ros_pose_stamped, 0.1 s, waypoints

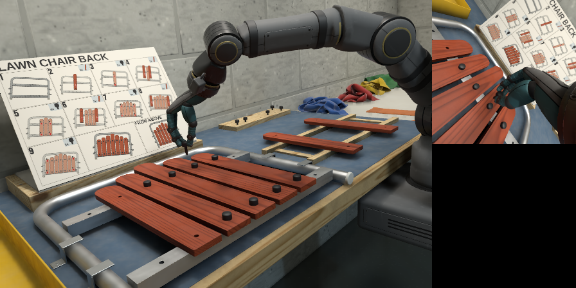R 406 473 103, 0 0 -100, 97 24 0, 8, tips 12 29 104, 20 50 105, 5 50 105. Base. Camera -166 885 289, 73 -63 -27, -67 -73 -10
pose: {position: {x: 0.4058, y: 0.4725, z: 0.1029}, orientation: {x: 0.617, y: 0.787, z: 0.000, w: 0.001}}
gripper: {position: 0.0084}
thumb: {thumb_x: 0.0122, thumb_y: 0.0292, thumb_z: 0.1045}
index: {index_x: 0.0200, index_y: 0.0504, index_z: 0.1053}
middle: {middle_x: 0.0054, middle_y: 0.0501, middle_z: 0.1052}
base: {forward: 0.0000, left: 0.0000, turn_left: 0.000}

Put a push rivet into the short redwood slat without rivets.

pose: {position: {x: 0.4061, y: 0.4724, z: 0.1029}, orientation: {x: 0.622, y: 0.783, z: 0.001, w: 0.000}}
gripper: {position: 0.0000}
thumb: {thumb_x: 0.0122, thumb_y: 0.0370, thumb_z: 0.1023}
index: {index_x: 0.0195, index_y: 0.0468, index_z: 0.1043}
middle: {middle_x: 0.0050, middle_y: 0.0451, middle_z: 0.1033}
base: {forward: -0.0009, left: 0.1078, turn_left: 0.002}
